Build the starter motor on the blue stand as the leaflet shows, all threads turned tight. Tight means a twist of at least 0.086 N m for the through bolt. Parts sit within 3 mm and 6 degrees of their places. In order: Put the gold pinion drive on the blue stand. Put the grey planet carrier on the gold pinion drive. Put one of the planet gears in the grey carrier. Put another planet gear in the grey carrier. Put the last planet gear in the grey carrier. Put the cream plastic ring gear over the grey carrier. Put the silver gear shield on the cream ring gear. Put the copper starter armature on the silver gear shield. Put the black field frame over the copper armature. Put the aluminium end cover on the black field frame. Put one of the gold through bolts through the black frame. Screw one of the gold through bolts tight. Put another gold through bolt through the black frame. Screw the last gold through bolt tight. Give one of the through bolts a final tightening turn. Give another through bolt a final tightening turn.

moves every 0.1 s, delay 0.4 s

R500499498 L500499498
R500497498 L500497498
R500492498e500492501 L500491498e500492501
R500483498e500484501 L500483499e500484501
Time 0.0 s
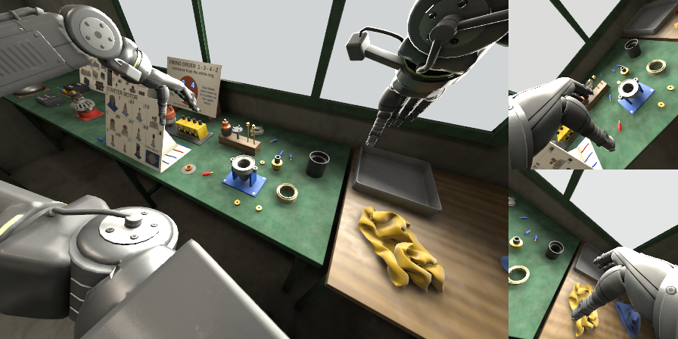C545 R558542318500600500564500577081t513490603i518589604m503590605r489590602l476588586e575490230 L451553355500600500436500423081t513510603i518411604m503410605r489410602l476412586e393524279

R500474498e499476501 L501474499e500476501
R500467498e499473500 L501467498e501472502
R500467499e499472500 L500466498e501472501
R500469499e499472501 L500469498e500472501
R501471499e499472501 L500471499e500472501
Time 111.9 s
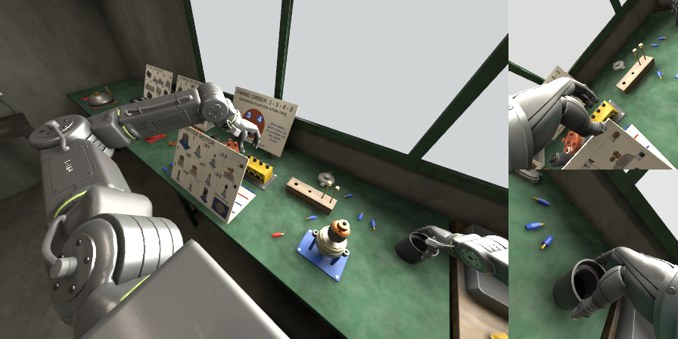C545 R642646306500600500549500587081t513490603i520590604m505590606r492533556l483533550e616563223 L496587363500600500423500436036t512485604i520436605m505436605r491466556l483467550e408552320

Rt501541497i499478504m500483500
Rt502546495i499477504m500479499r500500497
R500500499t502547492i499478503m500477498l501500498
Rr500500498
Ri498476503r500500498l501500498
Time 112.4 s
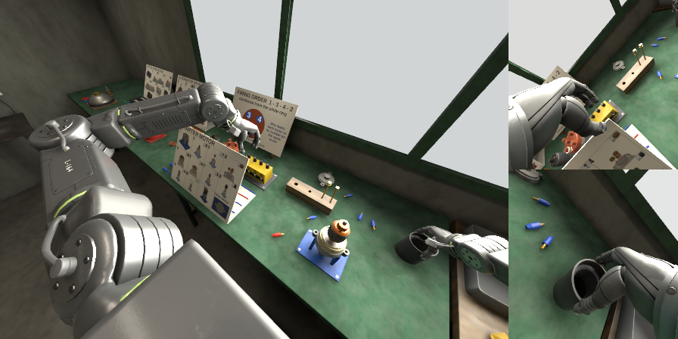C545 R642646306500600500549500587076t513497604i520587605m505584606r492533555l482533549e616563223 L496587363500600500423500436036t512485604i520436605m505436605r491466556l483467550e408552320

Ri498478503r500500498l500500498
hold
Rr500500498l500500498
hold
R500499499
R500497499r500501498l500501499
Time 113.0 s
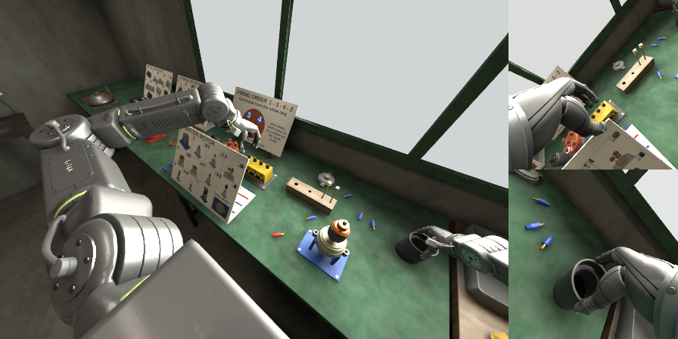C545 R642646306500600500549500587074t513498604i520585605m505583606r492533551l483533546e616563223 L496587363500600500423500436036t512485604i520436605m505436605r491466556l483467550e408552320

R500495499
R500493499
R499490499
R499488499r499501499l500501499
R498485499
R498486499
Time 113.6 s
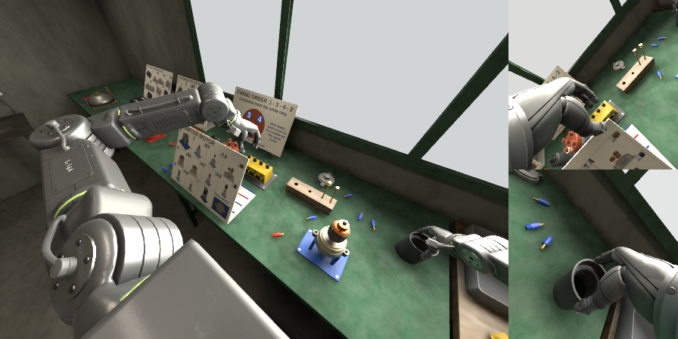C545 R642645306500600500549500587074t513498604i520585605m505583606r492534548l482533544e616563223 L496587363500600500423500436036t512485604i520436605m505436605r491466556l483467550e408552320

Rt504546493r500501500l500501500
R499489499
hold
hold
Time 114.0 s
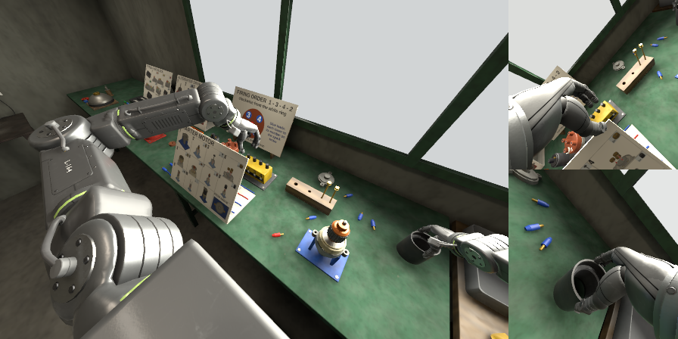C545 R642644306500600500549500587074t512498604i520585605m505584606r492535547l482534543e615562221 L495587363500600500423500436036t512485604i520436605m505436605r491466556l483467550e407552320

hold
R498496498
hold
R498495498
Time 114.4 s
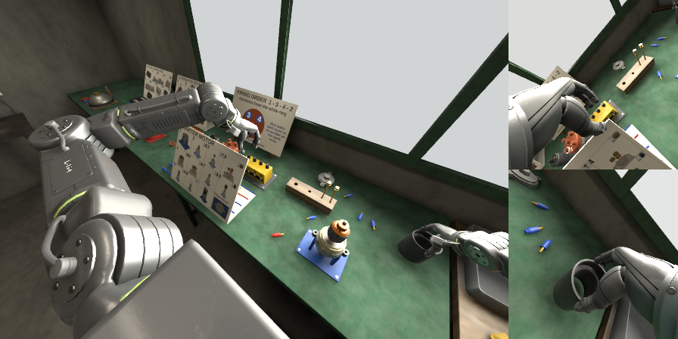C545 R642641306500600500549500587074t513498605i520586605m505584606r492535547l482535543e616561221 L495587363500600500423500436036t512485604i520436605m505436605r491466556l483467550e407552320

R496492499
R493486499
R489480499e502486498
R485473498
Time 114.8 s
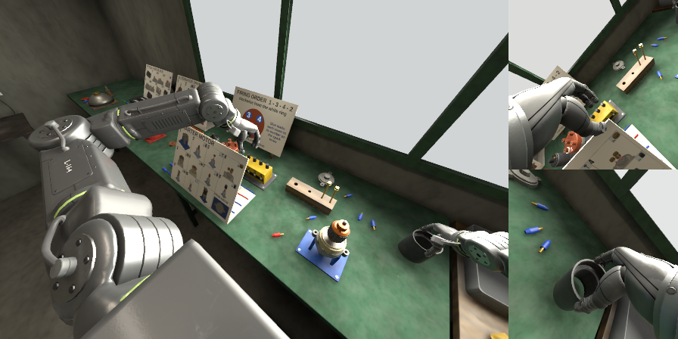C545 R642641306500600500549500587074t513498605i520586605m505584606r492535547l482535543e616561221 L495587363500600500423500436036t512485604i520436605m505436605r491466556l483467550e407552320

R481466498500499500500
R477459498
R474454499
R472450499500499500500
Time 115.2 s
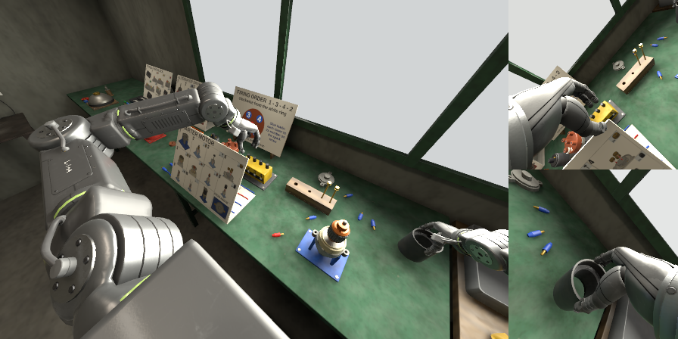C545 R640638306500600500549500587074t513498605i520586605m505584606r492536547l482535543e616558220 L495586363500600500423500436036t512485604i520436605m505436605r491466556l483467550e407552320

R470448499500498500500e500473493
R469447499e499473493
R469447498e498473494
R469447498500499500500t504546492i497478503r500501499e497474496
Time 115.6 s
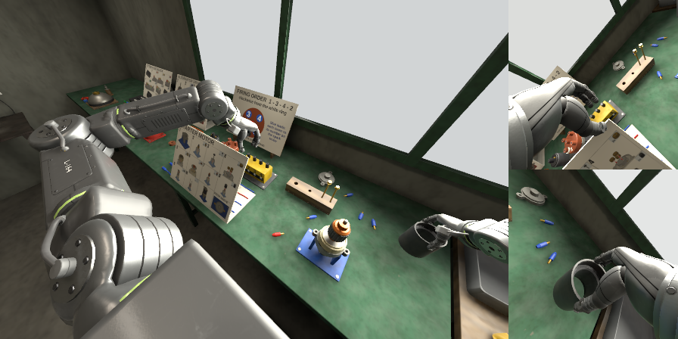C545 R633625306500600500548500588074t513498605i520586605m505584606r492536547l482535543e617551217 L495585363500600500423500436036t512485604i520436605m505436605r491466556l483467550e407552320

R469447498e496474497
R470448499500498500500e495474498
R470448499
R469448499t501545492
